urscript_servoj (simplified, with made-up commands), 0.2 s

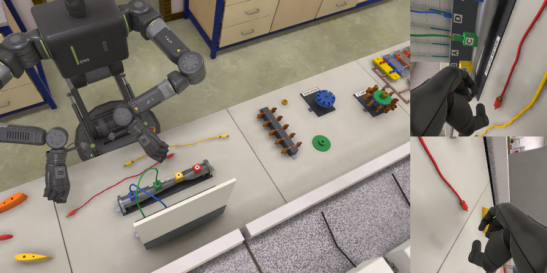R joints 99 57 -112 122 -154 87 -120, 500 -337 56, 8 -62 -78, 100 8 3, 10, tips 17 29 106, 18 65 108, 6 43 74, -10 40 66, -21 39 60. L joints 96 14 -107 103 38 -103 70, 521 88 58, 12 62 -77, -99 15 -4, 9, tips 18 -29 106, 18 -64 108, 6 -43 74, -10 -40 66, -21 -39 60. Torso joints 186. Base. Camera 1047 -113 1120, -41 31 -86, 50 86 7
right: servoj([1.7270, 0.9966, -1.9597, 2.1227, -2.6918, 1.5179, -2.1003])
right: rq_move(229)
right: set_thumb([0.017, 0.029, 0.106])
right: set_index([0.018, 0.065, 0.108])
right: set_middle([0.006, 0.043, 0.074])
right: set_ring([-0.010, 0.040, 0.066])
right: set_little([-0.021, 0.039, 0.060])
left: servoj([1.6755, 0.2484, -1.8610, 1.8048, 0.6585, -1.8024, 1.2242])
left: rq_move(230)
left: set_thumb([0.018, -0.029, 0.106])
left: set_index([0.018, -0.064, 0.108])
left: set_middle([0.006, -0.043, 0.074])
left: set_ring([-0.010, -0.040, 0.066])
left: set_little([-0.021, -0.039, 0.060])
set_torso([0.186])
set_base([0.000, 0.000, 0.0000])

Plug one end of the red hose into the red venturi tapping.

right: servoj([1.7265, 0.9979, -1.9594, 2.1212, -2.6914, 1.5146, -2.1001])
right: rq_move(230)
right: set_index([0.018, 0.064, 0.108])
right: set_middle([0.006, 0.044, 0.074])
right: set_ring([-0.009, 0.040, 0.066])
left: servoj([1.6749, 0.2477, -1.8599, 1.8028, 0.6591, -1.8013, 1.2242])
left: set_middle([0.006, -0.044, 0.074])
set_base([0.000, -0.001, 0.0033])
